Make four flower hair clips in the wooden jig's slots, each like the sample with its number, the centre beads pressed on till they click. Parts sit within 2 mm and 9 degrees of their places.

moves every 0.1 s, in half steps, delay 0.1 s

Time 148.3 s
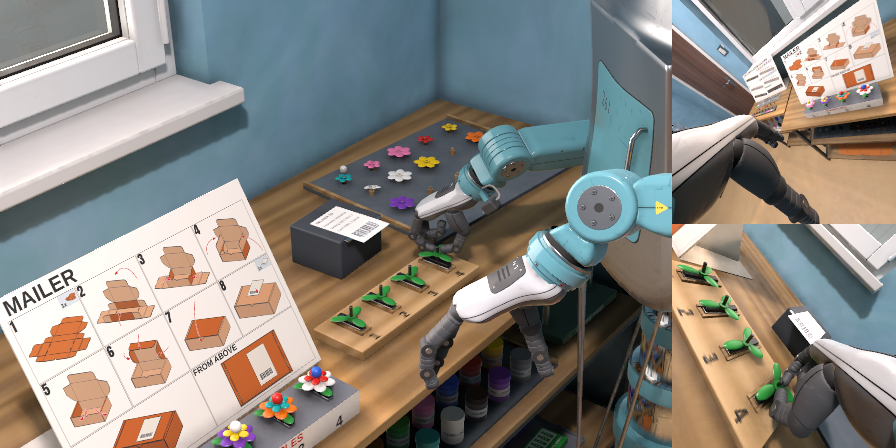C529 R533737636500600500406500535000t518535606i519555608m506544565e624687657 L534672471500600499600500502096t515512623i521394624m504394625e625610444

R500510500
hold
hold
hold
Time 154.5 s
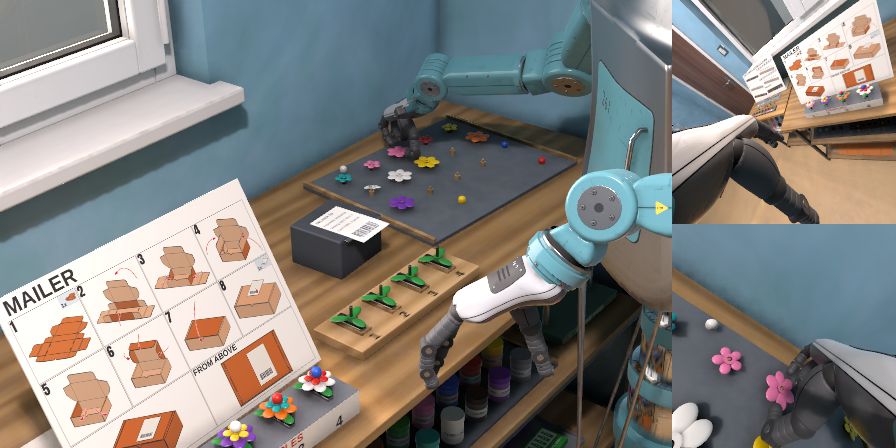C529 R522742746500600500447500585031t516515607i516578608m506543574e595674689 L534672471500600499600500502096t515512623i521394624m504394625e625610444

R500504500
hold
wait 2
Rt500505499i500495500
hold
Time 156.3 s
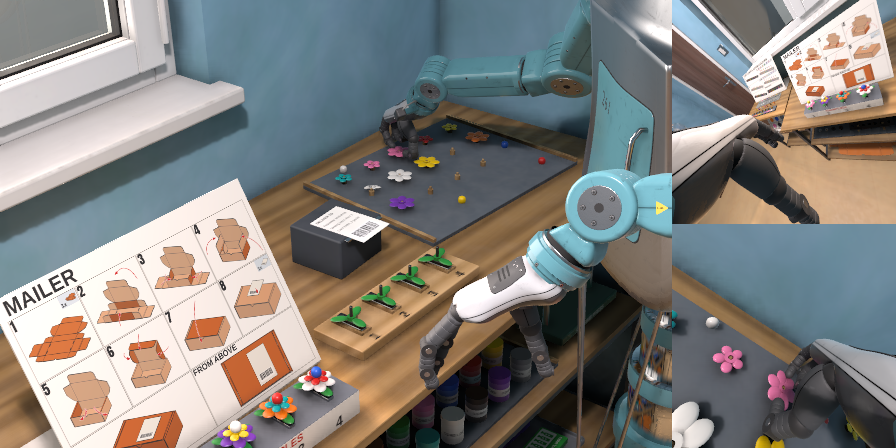C529 R522742746500600500447500585021t517522606i517571608m506543568e595674689 L534672471500600500600500502096t515512623i521394624m504394625e625610444

R500484500
R499466494m500501498
R495452468
R490450438
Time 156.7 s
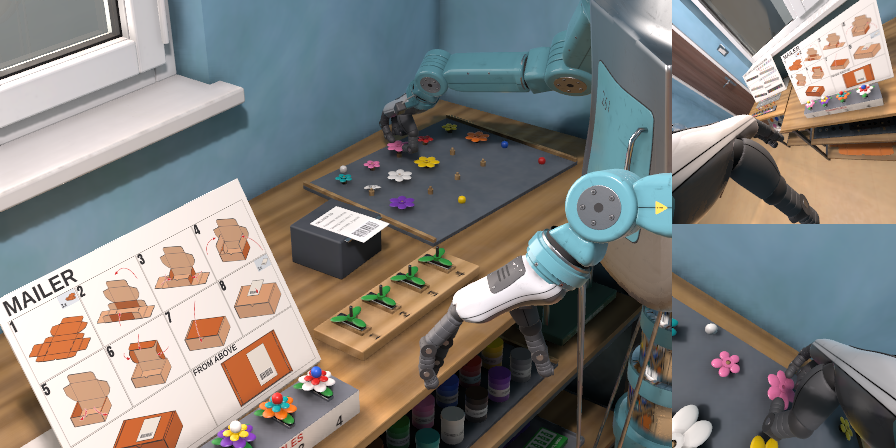C529 R522736744500600500447500585021t517522606i517571608m506544565e598674689 L534672471500600499600500502096t515512623i521394624m504394625e625610444

R485460414500498500500
R484470401500494500500e523516479
R484478394498494499500e520518477
R484478394498494499500e509518475
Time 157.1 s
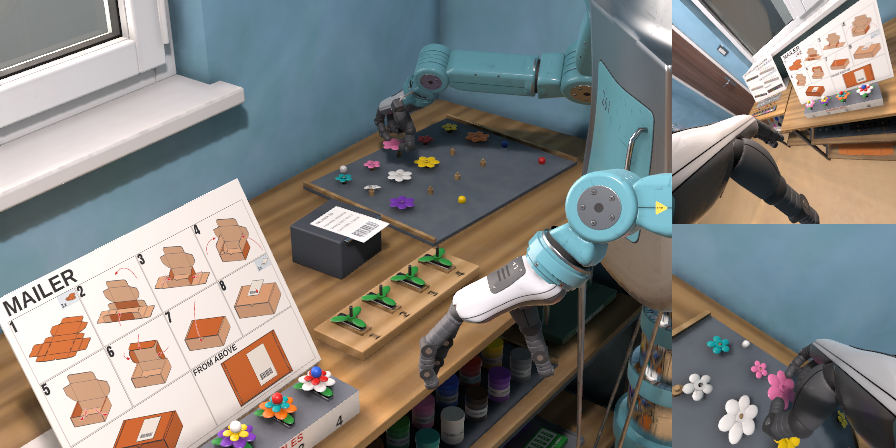C529 R519729724500600500445499583021t517522606i517571608m506544565e603677685 L534672471500600499600500502096t515512623i521394624m504394625e625610444

R484478394498494499500
R484478394500492500500
R484480394500492500500
R481480394498492499500
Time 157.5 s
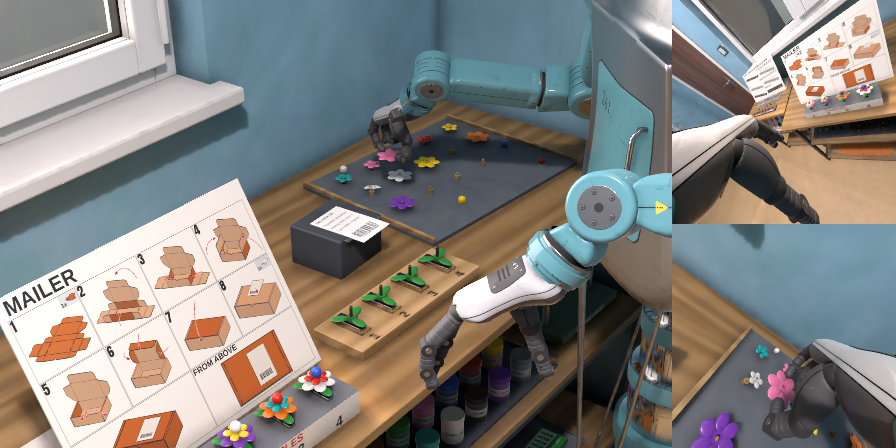C529 R515724702500600501441499581021t517522606i517571608m506544565e604682678 L534672471500600499600500502096t515512623i521394624m504394625e625610444

R483478395498494499500
R483478395500494500500e477518470
R484480394500492500500
R483480395498492499500
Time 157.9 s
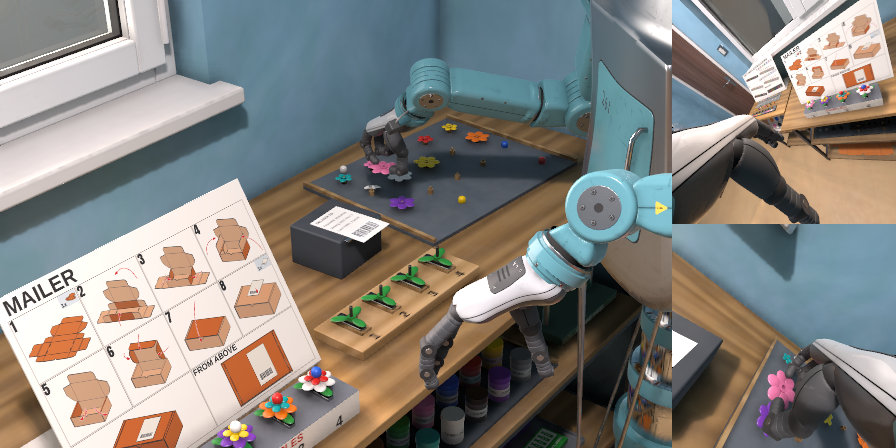C529 R512719676500600501436499577021t517522606i517571608m506544565e599686671 L534672471500600499600500502096t515512623i521394624m504394625e625610444

R483482395498494499500
R484482394500494500500
R484484394500492500500
R484484394498492499500e460510452
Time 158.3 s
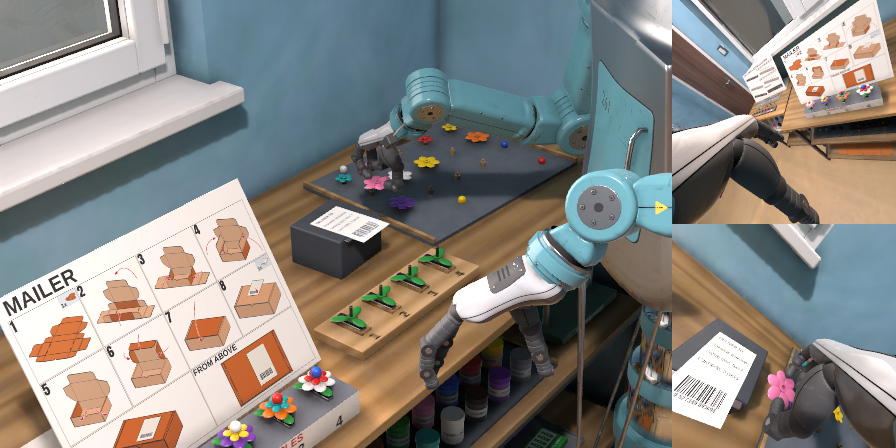C529 R508715654500600501432499574021t517522606i517571608m506544565e592690661 L534672471500600499600500502096t515512623i521394624m504394625e625610444

R484484394498494499500e457508450
R484484394500494500500
R482484392500492500500
R483484395498492499500
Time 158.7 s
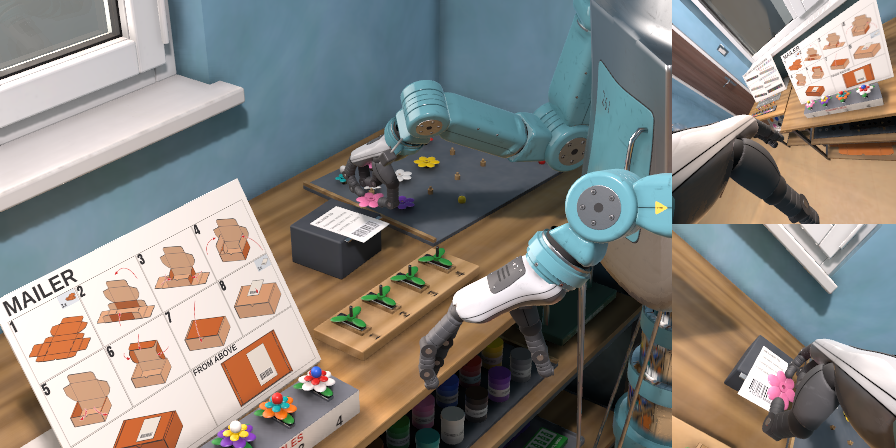C529 R505712632500600501429500570021t517522606i517571608m506544565e583691649 L534672471500600499600500502096t515512623i521394624m504394625e625610444

R483484395498494499500
R484484394498494499500
R484484394499492502500e464488435
R485492396499492502500e468486440
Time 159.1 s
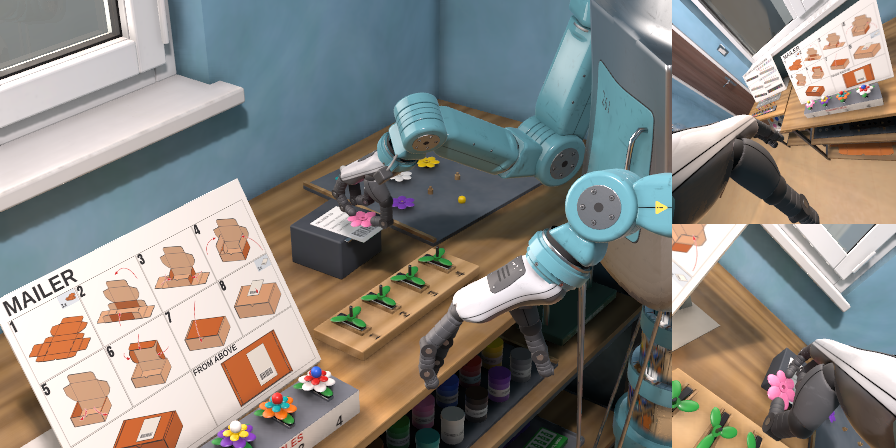C529 R502709609500600500426500567021t517522606i517571608m506544565e575690634 L534672470500600499600500502096t515512623i521394624m504394625e625610444

R486524409500494500500e474488459
R488558427500494500500e484492480
R494582455e502500494
R498588477497496501500e513504499
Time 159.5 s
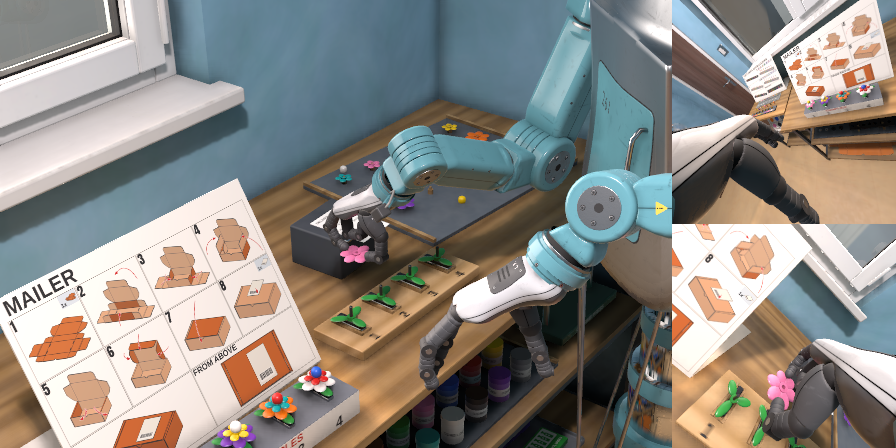C529 R500721596500600501423500564021t517522606i517571608m506544565e572688628 L534672471500600499600500502096t515512623i521394624m504394625e625610444

R501572491
R501550498
R500526500
hold
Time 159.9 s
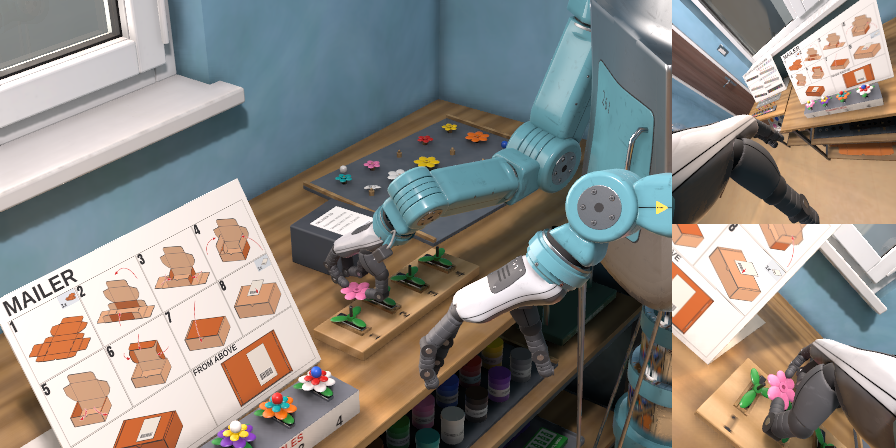C529 R500730595500600500423500564021t517522606i517571608m506544565e574689628 L534672471500600499600500502096t515512623i521394624m504394625e625610444

hold
hold
R498500499
R496500495e487496501
R494500491e482494502
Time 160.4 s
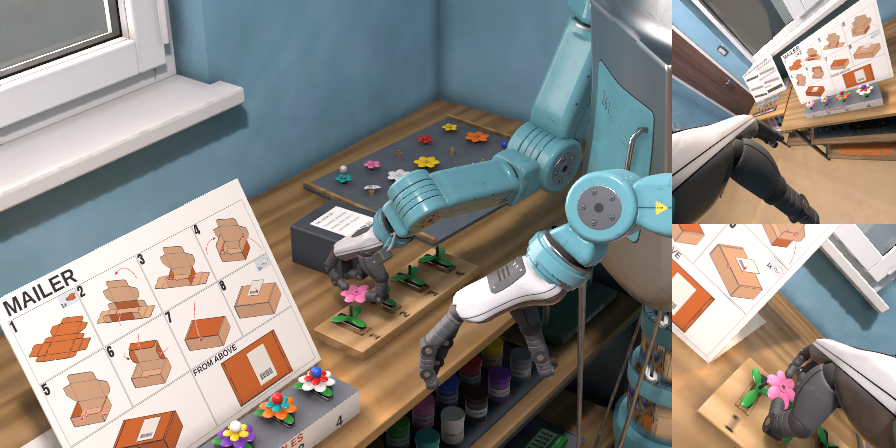C529 R499730595500600500423500564021t517522606i517571608m506544565e573688628 L534672471500600499600500502096t515512623i521394624m504394625e625610444

R494500491e482494502
R494500491e486494500
R494502491
R494502491
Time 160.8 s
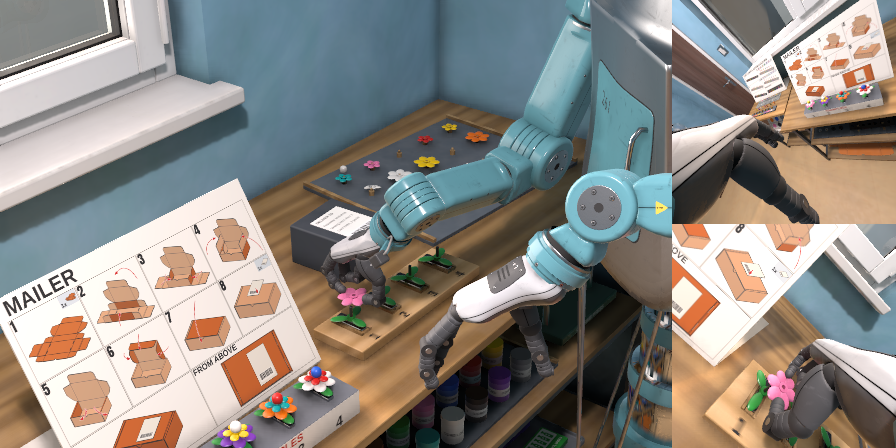C529 R498730593500600500423500564021t517522606i517571608m506544565e570687628 L534672471500600499600500502096t515512623i521394624m504394625e625610444

R496502492e489496498
R497502493e486496503
R496502495e485496504
R498504496e489496502
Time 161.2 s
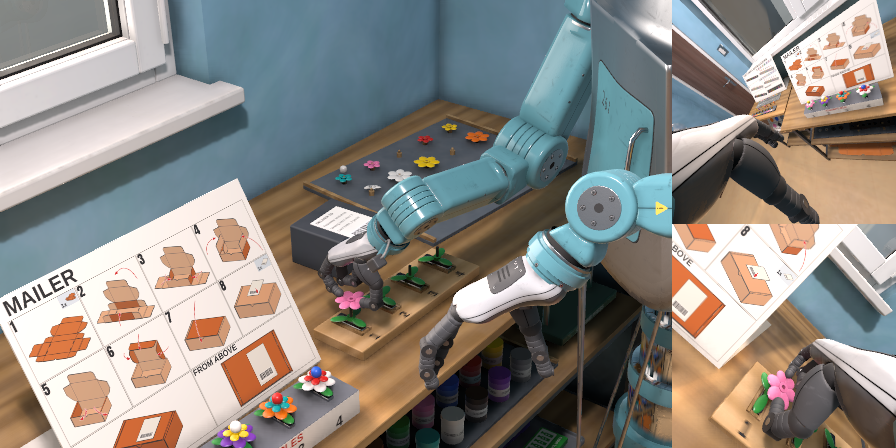C529 R497731591500600500423500564021t517522606i517571608m506544565e568686628 L534672471500600500600500502096t515512623i521394624m504394625e625610444

R498508499
R500510500
R500510500
R501510498
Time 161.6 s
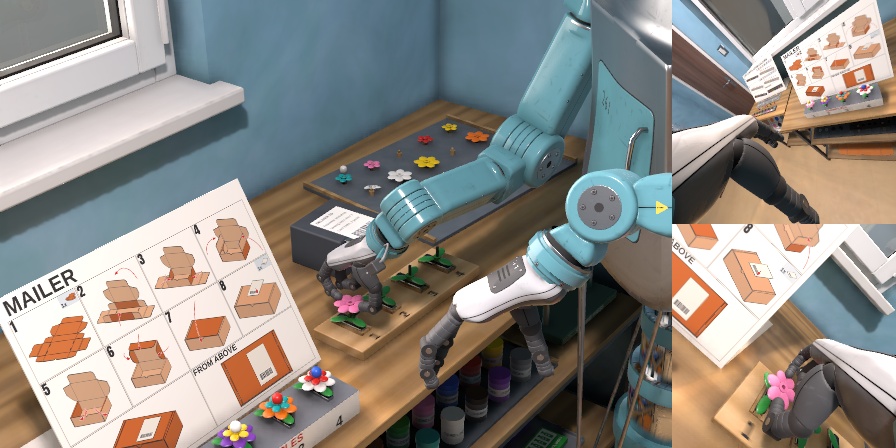C529 R497732591500600500423500564021t517522606i517571608m506544565e567686629 L534672471500600499600500502096t515512623i521394624m504394625e625610444

R500500500
hold
hold
hold
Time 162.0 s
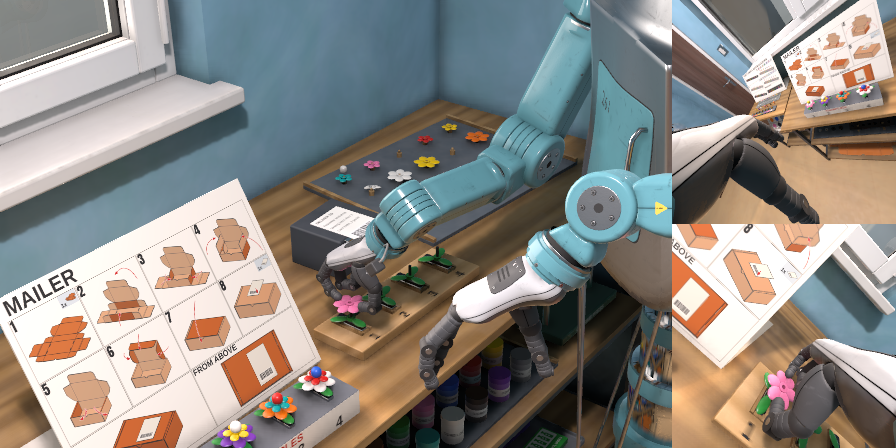C529 R497732591500600500423500564021t517522606i517571608m506544565e567686629 L534672471500600500600500502096t515512623i521394624m504394625e625610444

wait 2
R501500498
hold
R502500497
hold
R501502498
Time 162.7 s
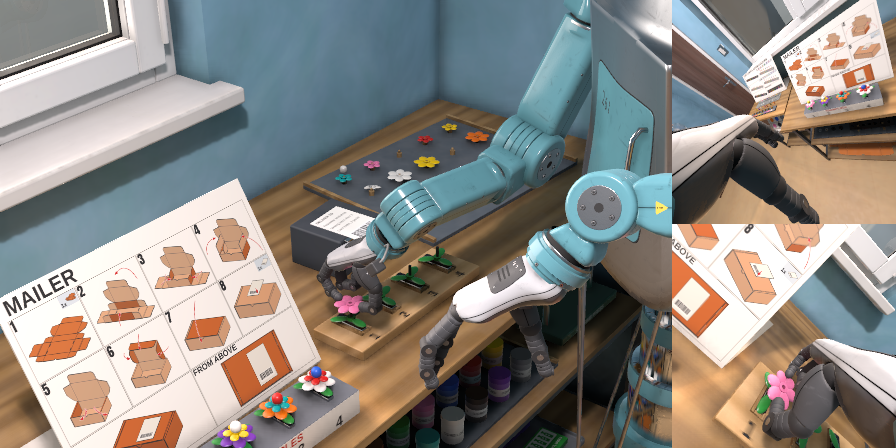C529 R497732591500600500423500564021t517522606i517571608m506544565e567686628 L534672471500600499600500502096t515512623i521394624m504394625e625610444

R500504500
R500506500
R500508500
R500508500
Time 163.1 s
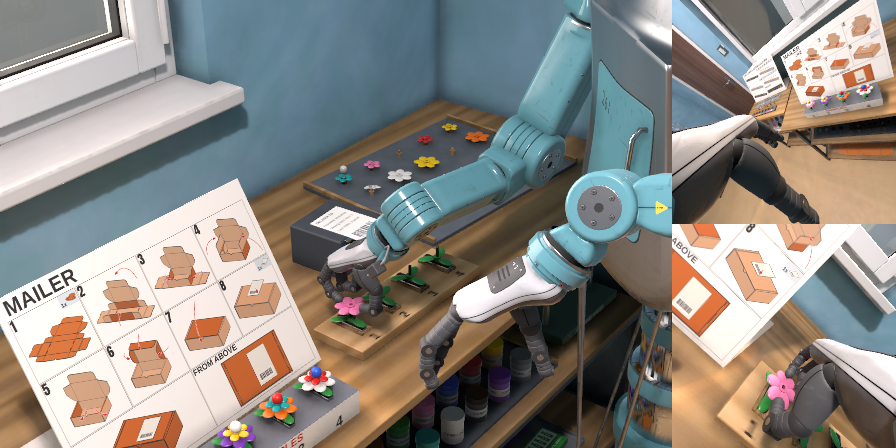C529 R497733591500600500423500564021t517522606i517571608m506544565e568686628 L534672471500600499600500502096t515512623i521394624m504394625e625610444

R500508500
R500508500
R500508500
R500508500
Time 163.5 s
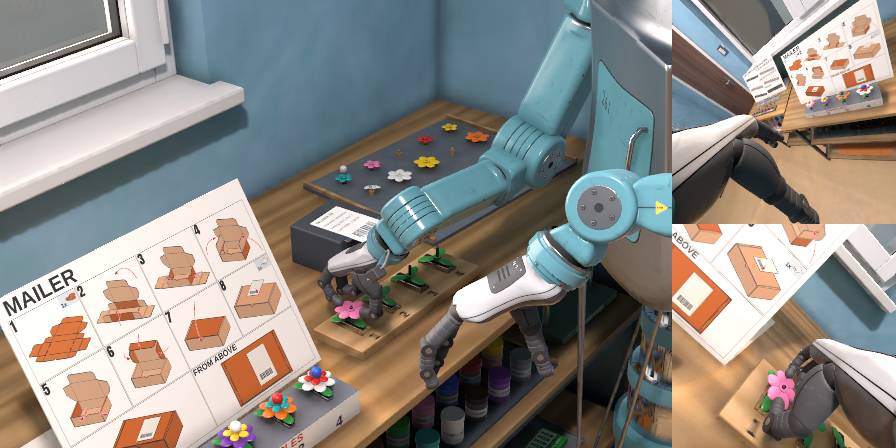C529 R497735591500600500423500564021t517522606i517571608m506544565e568686628 L534672471500600499600500502096t515512623i521394624m504394625e625610444

R500508500
R500506500
R500504500
hold
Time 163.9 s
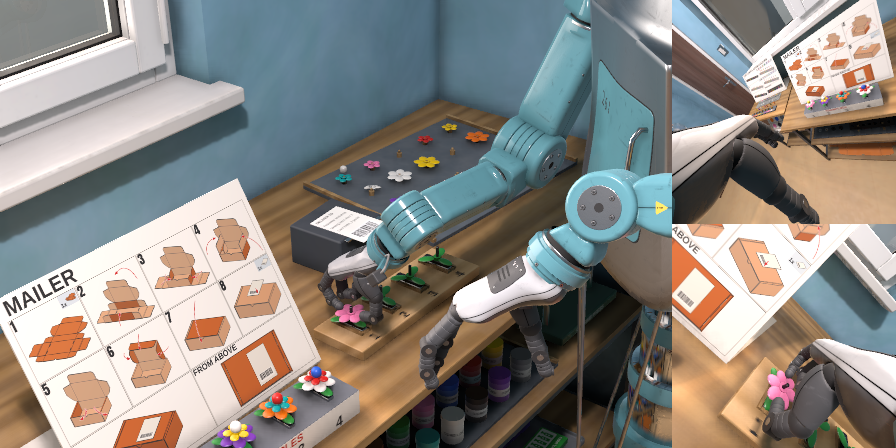C529 R497736591500600500423500564021t517522606i517571608m506544565e568686628 L534672471500600499600500502096t515512623i521394624m504394625e625610444

hold
Ri500496499m500500499
Rt500501500i500498500
Rt500499500i500501500m500500501
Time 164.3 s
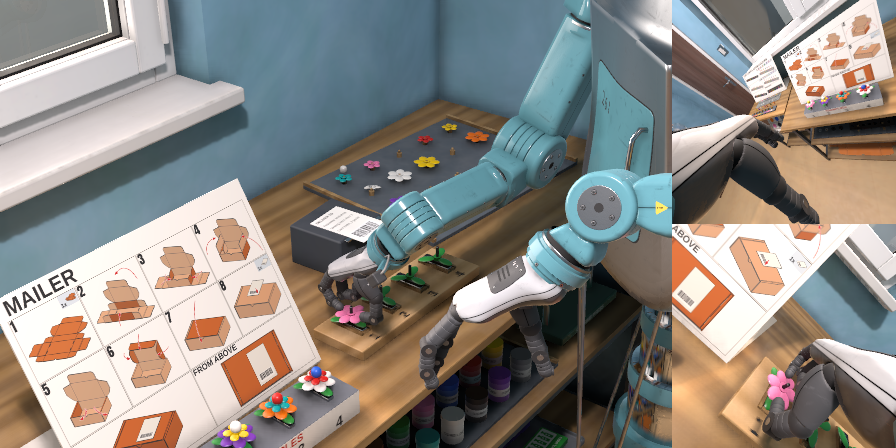C529 R497736590500600500423500564021t517522606i517571608m506545564e568686628 L534672471500600499600500502096t515512623i521394624m504394625e625610444

Rm500500501
Rt500498500i500502500
Rt500497500i500503500
Rt499495501i499505500m500500501
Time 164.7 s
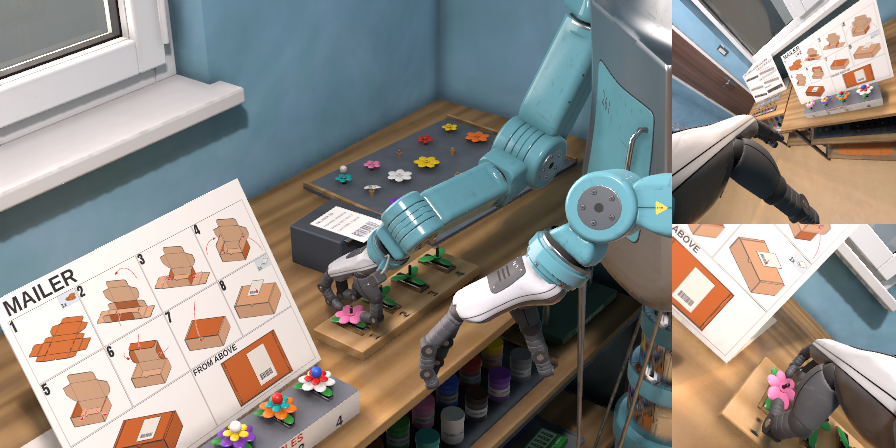C529 R497736590500600500423500564024t517520606i517573608m506545565e568686628 L534672471500600500600500502096t515512623i521394624m504394625e625610444

Ri499505500m500499504
Rm500500506
Rm500500506
Rm500500504
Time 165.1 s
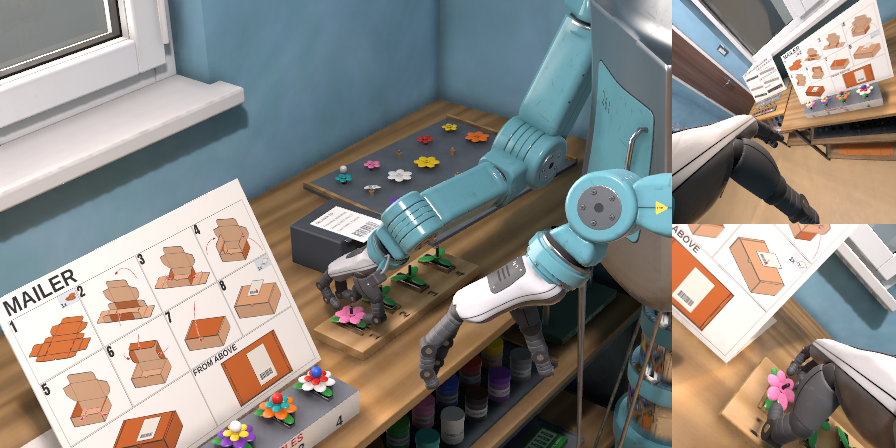C529 R497736590500600500423500564030t516516607i516578608m506544572e568686628 L534672471500600499600500502096t515512623i521394624m504394625e625610444

R500486500m500500503
R500466500
R501440503500502500500m500500501
R501418506500504500500
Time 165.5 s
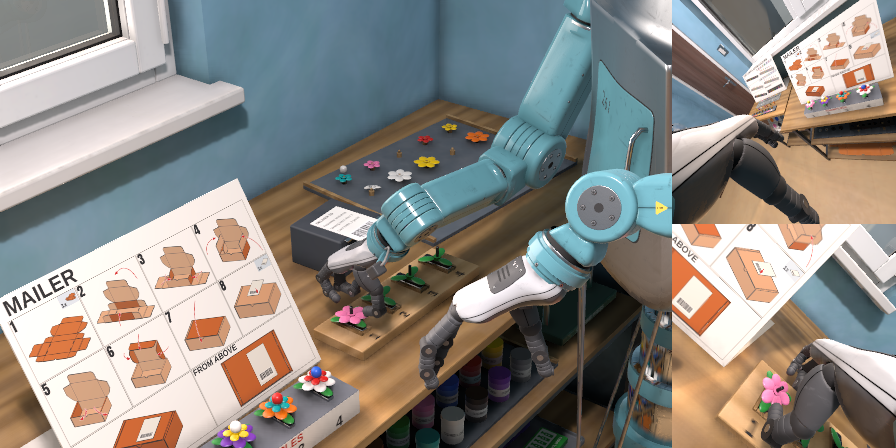C529 R497727591500600499423500564030t516516607i516578608m506544574e567686628 L534672471500600500600500502096t515512623i521394624m504394625e625610444

R504404515501506498500
R506402528501508498500e478492512
R511422553502510501500e487496530
R519450577501512498500e504506548
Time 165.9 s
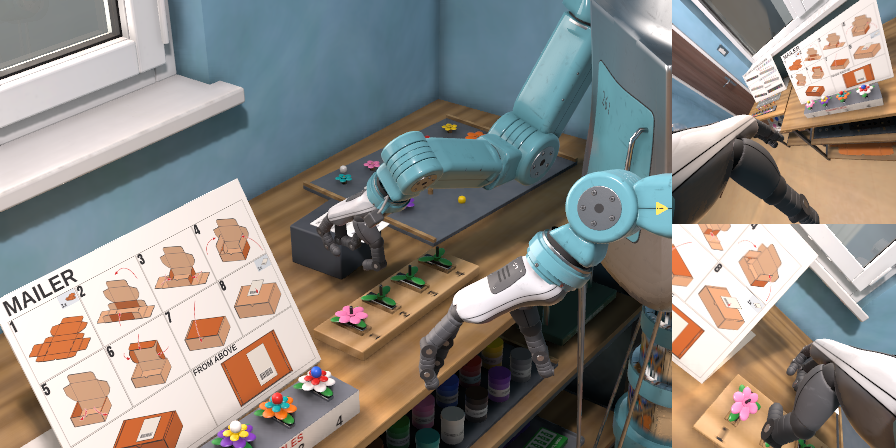C529 R498711597499600500427500568030t516516607i516578608m506544574e565685631 L534672470500600500600500502096t515512623i521394624m504394625e625610444

R525480596501512498500e521512562
R525502603501512498500e532514571
R524514605501512498500e540512574
R524518605500512500500e544510572
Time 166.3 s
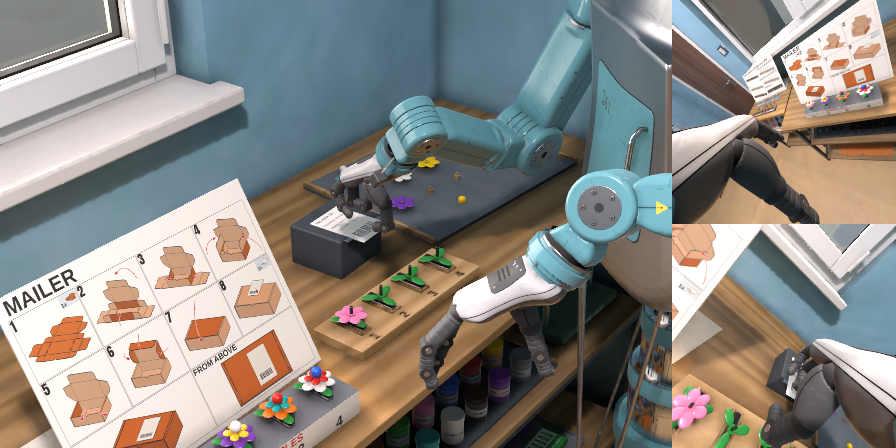C529 R504709618500600499433500574030t516516607i516578608m506544574e571688646 L534672471500600500600500502096t515512623i521394624m504394625e625610444

R525518603502512501500e546506571
R525518603503512499500
R525518603501512498500
R525518603500510500500
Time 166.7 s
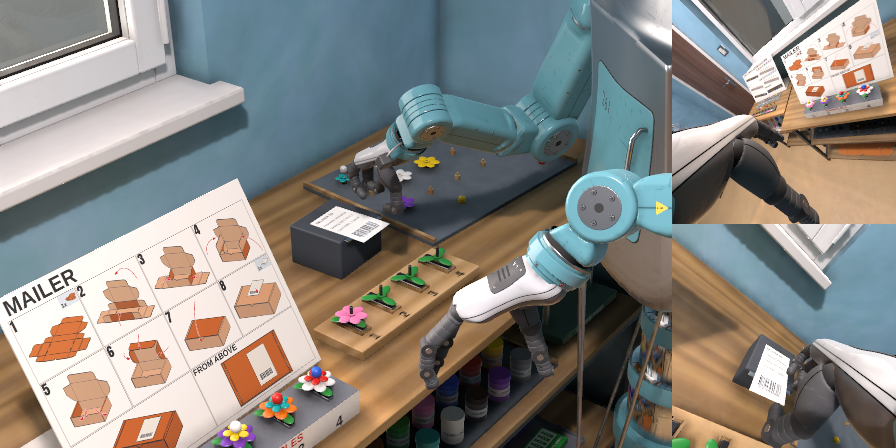C529 R509713640500600500439500580030t516516607i516578608m506544574e581688660 L534672471500600500600500502096t515512623i521394624m504394625e625610444

R525520603500510500500
R524520605500512500500e551482560
R525524603500512500500e551480558
R526530601502512501500e551478550
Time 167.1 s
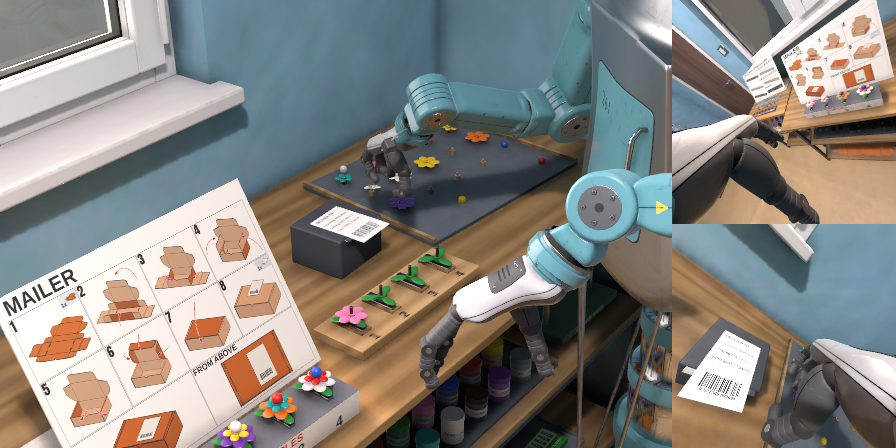C529 R514717661500600499446501584030t516516607i516578608m506544574e592685673 L534672471500600500600500502096t515512623i521394624m504394625e625610444

R526538599503512499500
R523542596500512500500
R520546590500508500500
R519550580502506501500
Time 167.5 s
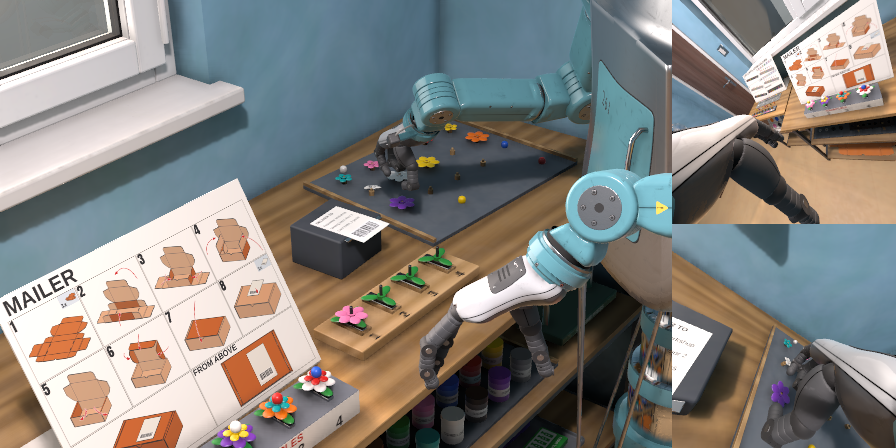C529 R519726682500600499452501588030t516516607i516578608m506544574e602681680 L534672471500600500600500502096t515512623i521394624m504394625e625610444

R516544559
R510534535
R503520517
R501508506
